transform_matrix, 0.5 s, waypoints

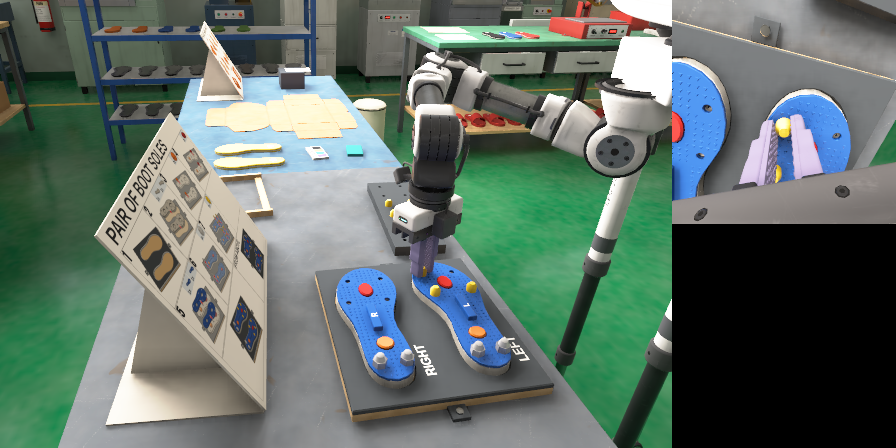R 612 199 51, 0 -1 -100, -77 -64 1, 14. Base. Camera 743 902 510, 2 -88 -48, -100 -3 2
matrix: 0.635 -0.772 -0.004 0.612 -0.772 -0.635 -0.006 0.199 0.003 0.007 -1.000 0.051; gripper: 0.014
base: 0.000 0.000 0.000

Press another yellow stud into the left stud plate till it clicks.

matrix: 0.635 -0.773 0.001 0.614 -0.773 -0.635 -0.004 0.199 0.004 0.002 -1.000 0.054; gripper: 0.000
